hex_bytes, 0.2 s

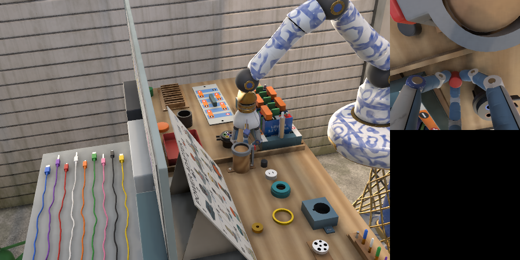R 133 819 1148, 0 100 0, -82 0 58, 16, tips 0 -16 146, 15 8 146, -13 8 146. Base. Camera 838, -3 54 84, 100 5 0

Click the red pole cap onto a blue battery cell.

7E48066BD7FF80081CFCF800800800800800800800800800800800800
